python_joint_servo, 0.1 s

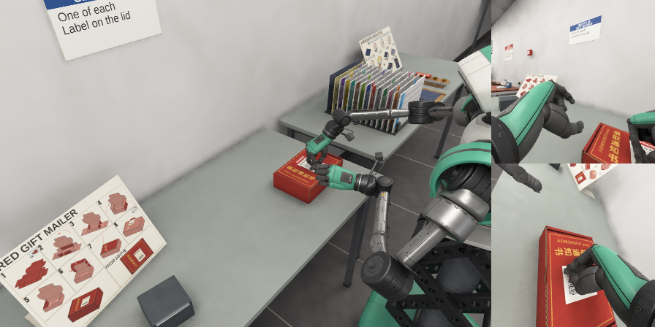R joints 66 33 -65 88 66 -61 -4, 556 -42 90, -2 -3 -100, 61 79 -4, 0, tips 15 47 119, 28 50 126, 4 46 124, -10 41 60, -21 41 55. L joints 32 44 -67 131 -50 -86 124, 482 107 190, 87 -22 -45, -48 -63 -61, 26, tips 15 -18 124, 15 -75 125, 6 -44 74, -10 -41 66, -21 -39 59. Torso joints 252. Base. Camera 97 1002 930, 50 -63 -59, -81 -59 -6
right.servo_j([1.146, 0.572, -1.133, 1.544, 1.158, -1.063, -0.070])
right.gripper.move(0.000)
right.move_thumb(0.015, 0.047, 0.119)
right.move_index(0.028, 0.050, 0.126)
right.move_middle(0.004, 0.046, 0.124)
right.move_ring(-0.010, 0.041, 0.060)
right.move_little(-0.021, 0.041, 0.055)
left.servo_j([0.560, 0.769, -1.165, 2.278, -0.869, -1.493, 2.169])
left.gripper.move(0.026)
left.move_thumb(0.015, -0.018, 0.124)
left.move_index(0.015, -0.075, 0.125)
left.move_middle(0.006, -0.044, 0.074)
left.move_ring(-0.010, -0.041, 0.066)
left.move_little(-0.021, -0.039, 0.059)
torso.move(0.252)
base.move(0.000, 0.000, 0.000)

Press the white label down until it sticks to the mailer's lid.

right.servo_j([1.148, 0.576, -1.150, 1.540, 1.161, -1.055, -0.070])
right.move_thumb(0.010, 0.043, 0.121)
right.move_index(0.028, 0.052, 0.126)
right.move_middle(0.004, 0.050, 0.125)
left.servo_j([0.562, 0.768, -1.163, 2.279, -0.866, -1.493, 2.166])
left.move_thumb(0.014, -0.019, 0.124)
left.move_little(-0.022, -0.040, 0.059)
torso.move(0.251)
